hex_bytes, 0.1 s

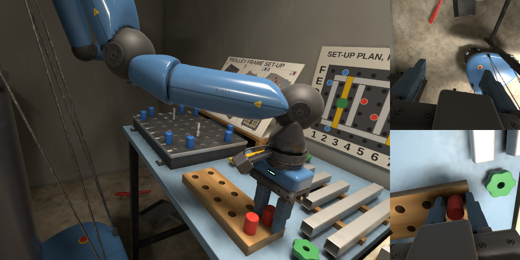R 173 292 335, 0 100 0, 51 0 -86, 36. L -350 199 1250, 0 100 0, 55 0 -83, 94. Base. Camera 331, 3 34 94, 100 -9 0

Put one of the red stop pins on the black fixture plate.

800800800800800800DD0800800800800800800000800800800
